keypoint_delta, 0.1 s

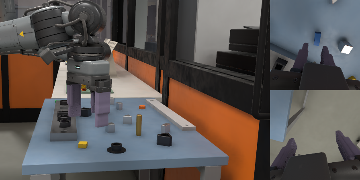R -98 181 704, 0 100 0, 67 0 -74, 94. L -123 276 1151, 0 100 0, 55 0 -84, 32. Base. Camera 333, 1 17 99, 100 -3 0

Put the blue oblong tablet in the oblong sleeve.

R500500500499500500499501500 L509505504503499500499500498
